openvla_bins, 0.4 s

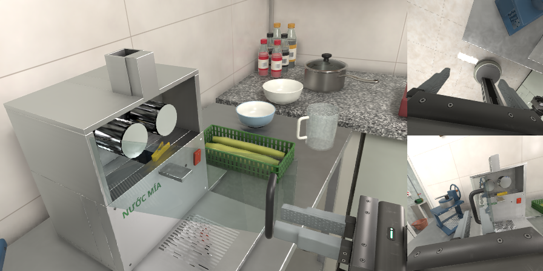R 103 106 391, -89 -16 43, 45 -47 76, 22. L -168 158 -19, 8 87 49, 42 -47 78, 110. Camera 548, -7 -87 -49

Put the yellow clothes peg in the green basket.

157 110 156 125 131 125 50 128 128 128 128 128 128 255
